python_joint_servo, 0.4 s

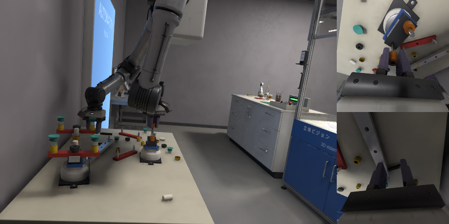R joints 25 32 -77 93 33 -71 -11, 331 -139 99, 0 0 -100, 97 -24 0, 33. L joints 11 5 -100 102 10 -95 36, 51 -87 159, 0 0 -100, 90 43 0, 19. Torso joints 693. Base. Camera 134 1086 439, -13 -98 -18, -99 11 10
right.servo_j([0.443, 0.551, -1.350, 1.628, 0.582, -1.242, -0.187])
right.gripper.move(0.033)
left.servo_j([0.198, 0.084, -1.747, 1.786, 0.179, -1.665, 0.635])
left.gripper.move(0.019)
torso.move(0.693)
base.move(0.000, 0.000, 0.000)

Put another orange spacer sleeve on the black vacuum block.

left.servo_j([0.194, 0.084, -1.748, 1.760, 0.175, -1.639, 0.631])
left.gripper.move(0.000)
